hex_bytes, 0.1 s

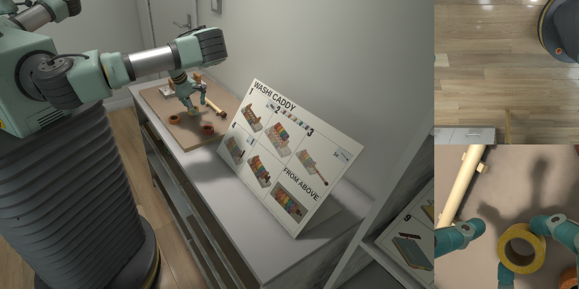R -92 580 963, 33 92 20, -79 38 -48, 52, tips 0 -32 146, 31 17 147, -31 17 147. L -821 334 1110, 0 100 0, 87 0 -49, 142, tips 0 82 147, 71 -41 147, -71 -41 147. Base. Camera 650, 0 63 77, 100 0 0

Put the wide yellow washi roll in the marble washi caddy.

7267D678384E801800A4A80080080080080080080D81280A800800800800800800000800800800800800800800800800800800800
